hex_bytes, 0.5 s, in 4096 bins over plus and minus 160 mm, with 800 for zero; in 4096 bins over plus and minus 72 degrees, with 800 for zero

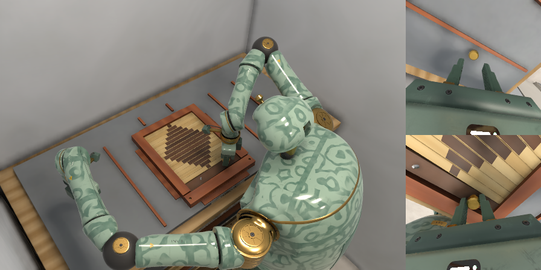R 137 1075 813, -1 100 0, 9 1 100, 26. L -318 1031 598, -1 100 0, 81 0 -59, 40. Base. Camera 1137, 4 76 65, 100 -5 0

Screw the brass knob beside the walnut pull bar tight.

7F88037F57FD802C0CD96800800800800800800A21800800800
